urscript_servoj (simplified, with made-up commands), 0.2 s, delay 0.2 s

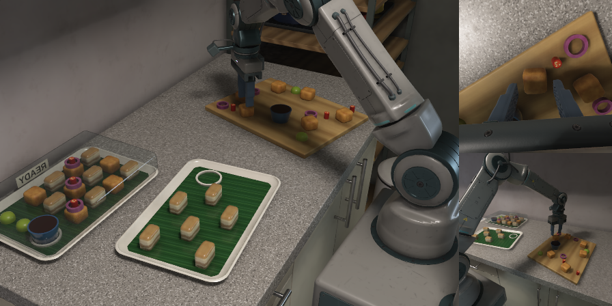R joints -1 40 -34 86 23 61 -91, 591 -208 68, 0 -1 -100, 80 -61 0, 48. Torso joints 517. Camera -81 850 682, 48 -70 -53, -82 -57 0
servoj([-0.0151, 0.6964, -0.5881, 1.5020, 0.4041, 1.0668, -1.5811])
rq_move(144)
set_torso([0.517])

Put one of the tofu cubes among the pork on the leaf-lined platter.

servoj([-0.0100, 0.7157, -0.5771, 1.5182, 0.4148, 1.0317, -1.5791])
rq_move(151)
